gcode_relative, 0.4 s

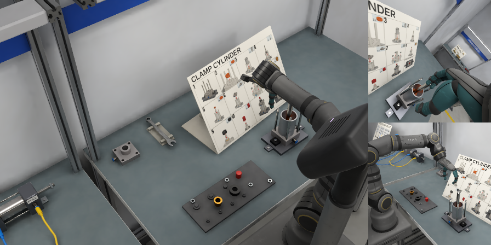R 385 -161 233, 1 -2 -100, 18 -98 3, 46, tips 12 10 105, 20 69 105, 5 68 105. Base. Camera -277 667 1220, 56 -39 -72, -60 -80 -3

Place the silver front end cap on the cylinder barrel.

G91 G1 X35.6 Y84.8 Z-0.5 A-1.4 B-0.2 C13.2 S46.4
